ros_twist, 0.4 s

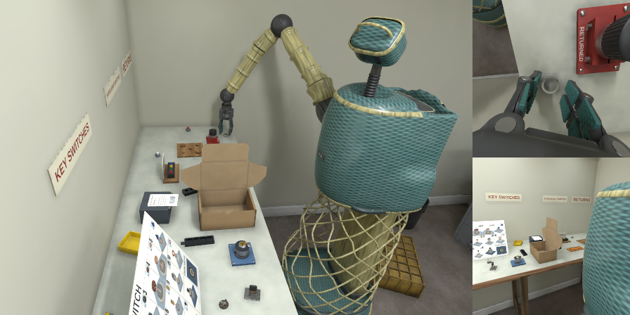R 511 -661 36, 0 -1 -100, 92 -40 0, 46. Base. Camera 807 1048 850, -18 -85 -50, -98 18 5

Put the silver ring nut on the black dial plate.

twist: {linear: {x: -0.003, y: 0.000, z: -0.025}, angular: {x: 0.00, y: 0.00, z: 0.00}}
gripper: {position: 0.046}
cmd_vel: {linear: {x: 0.000, y: 0.000}, angular: {z: 0.000}}
